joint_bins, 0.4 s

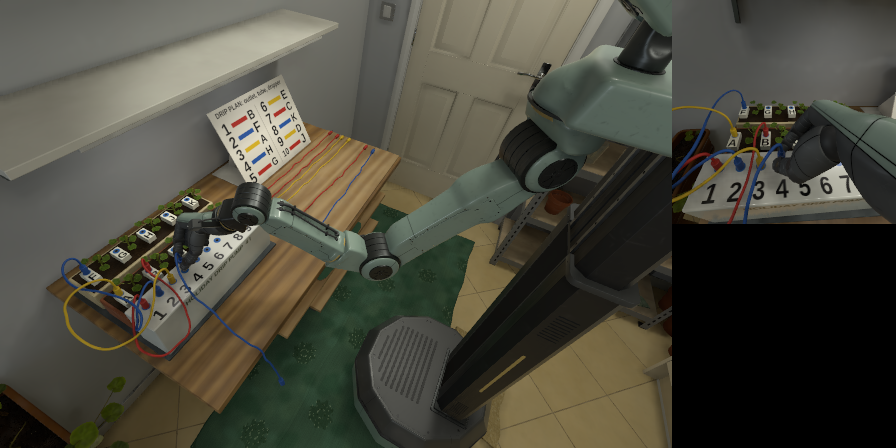R joints -34 36 93 -13 -85 61, 701 402 972, 15 50 -85, 94 -34 -4, 1, tips 20 42 148, 22 70 150, 8 54 76, -13 52 68. Torso joints 570. Base. Camera 206 675 1613, 27 -64 -72, -88 -47 9

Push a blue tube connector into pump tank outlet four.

128 128 128 128 128 128 0 128 128 128 128 129 128 128 128 129 128 127 129 128 128 128 128
